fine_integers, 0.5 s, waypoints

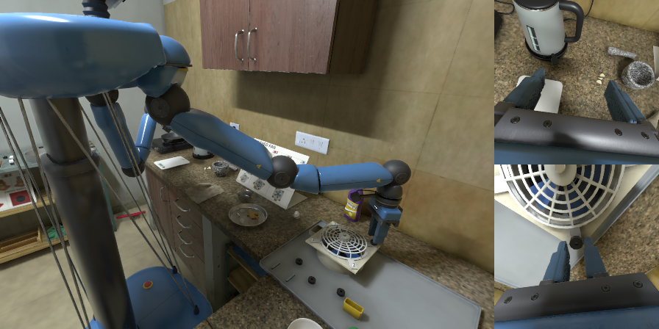R 445 -737 841, 0 0 -100, 81 59 0, 25. L 513 338 957, 70 -12 -71, -16 -99 0, 94. Base. Camera -283 -775 1326, 73 57 -39, 63 -78 3
44504,-73694,84082,14253,27954,-2,2512,51267,33841,95718,28329,-2324,11769,9400,0,0,0

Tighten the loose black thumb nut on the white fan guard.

44431,-73690,83175,2573,31313,13,2512,51242,33865,95740,28327,-2323,11769,9400,-7,16,1
